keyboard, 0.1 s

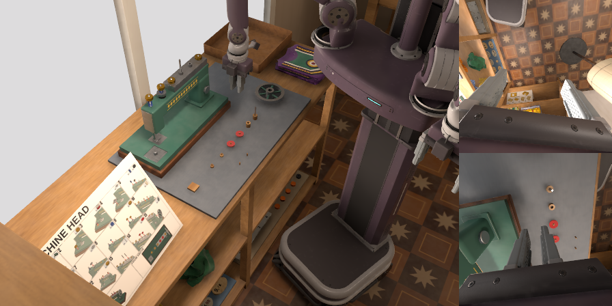R 18 1049 1292, -1 100 0, 84 1 -55, 20. L 461 799 681, 0 100 0, 60 0 -80, 94. Base. Camera 1230, -1 73 68, 100 1 0

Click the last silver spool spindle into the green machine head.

R> d15 f17 w2
